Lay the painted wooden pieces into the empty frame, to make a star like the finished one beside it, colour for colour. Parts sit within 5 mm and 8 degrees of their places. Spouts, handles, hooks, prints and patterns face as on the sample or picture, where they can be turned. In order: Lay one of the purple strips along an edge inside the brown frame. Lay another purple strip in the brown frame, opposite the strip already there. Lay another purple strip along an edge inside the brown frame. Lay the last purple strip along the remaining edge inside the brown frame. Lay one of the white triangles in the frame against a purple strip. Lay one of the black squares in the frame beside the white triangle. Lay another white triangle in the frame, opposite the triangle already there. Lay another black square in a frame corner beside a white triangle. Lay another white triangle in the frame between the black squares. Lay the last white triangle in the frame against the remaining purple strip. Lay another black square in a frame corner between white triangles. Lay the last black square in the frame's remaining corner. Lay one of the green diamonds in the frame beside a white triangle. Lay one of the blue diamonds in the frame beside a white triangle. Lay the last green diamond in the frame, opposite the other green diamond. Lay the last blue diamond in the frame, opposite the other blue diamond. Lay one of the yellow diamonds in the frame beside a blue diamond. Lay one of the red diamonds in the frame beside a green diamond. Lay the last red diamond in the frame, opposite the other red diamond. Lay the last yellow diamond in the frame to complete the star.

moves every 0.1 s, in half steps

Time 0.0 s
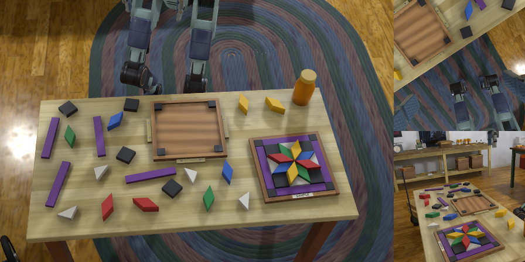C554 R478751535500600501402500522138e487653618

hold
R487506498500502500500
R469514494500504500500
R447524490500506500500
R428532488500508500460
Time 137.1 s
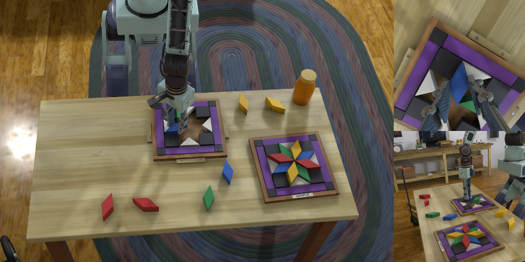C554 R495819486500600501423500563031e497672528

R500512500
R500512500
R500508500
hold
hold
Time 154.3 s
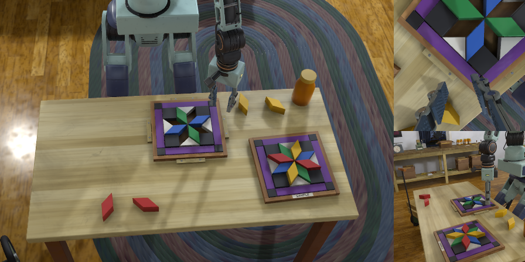C554 R534815507499600500409499541045e513669546

R579502543500474500500
R574502540501474498500e534510527
R562504532501474498500e528512520
R546508524500476500500e520510510
R528510516500482500500e511508501
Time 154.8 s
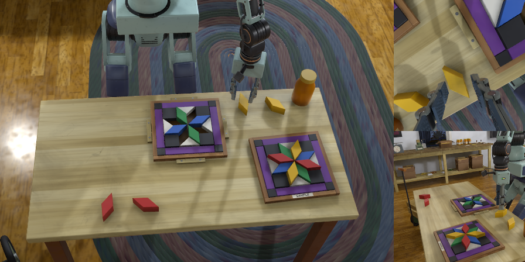C554 R550816515499600500402499519045e521672553

R516508508501488498500e505506498
Re501502498
hold
R500500500500500500500
hold
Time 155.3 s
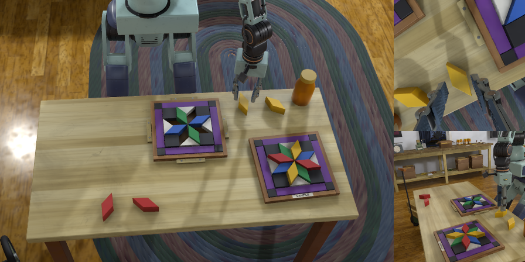C554 R551817516500600500401500515045e522673552

hold
R498510499
R498520499
R500524500
R500518500
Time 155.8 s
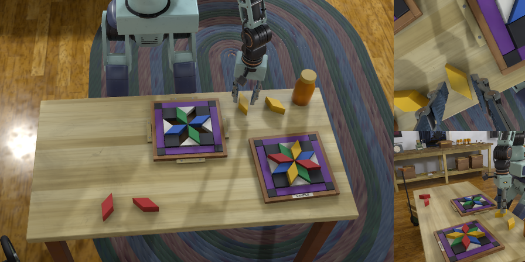C554 R551821516499600500401499515045e524675551

R500510500
R500504500
hold
hold
R500500500500500500482
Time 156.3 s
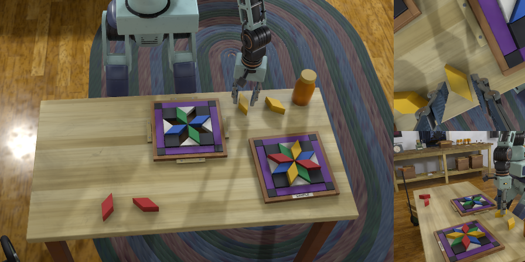C554 R551822516500600500401499515045e525676550

hold
hold
hold
R500498500
R500488500
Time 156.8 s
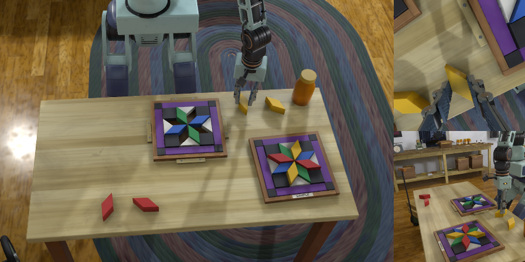C554 R551822516499600500401499515031e525675550

R498474499500502500494
R486458491500510500500
R470450479500518500500
R444454460500520500500
R422466445500522500500
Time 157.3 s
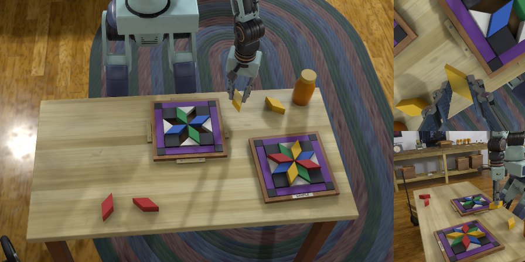C554 R542811510500600500404500528031e517669553

R410480437502522501500
R411490435500522500500
R411498435499522502500
R410500437499522502500
R409504436499522502500
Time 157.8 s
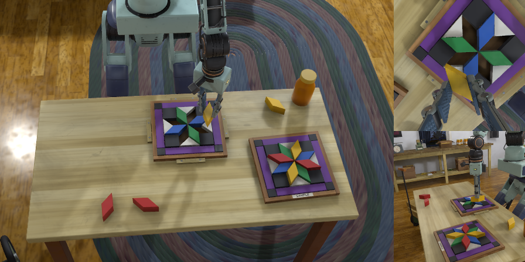C554 R518809493500600501412500547031e507667543

R412506438499520502500
R420508444499522502500
R438512454500522500500
R460516472500518500500
R478514485499514502500
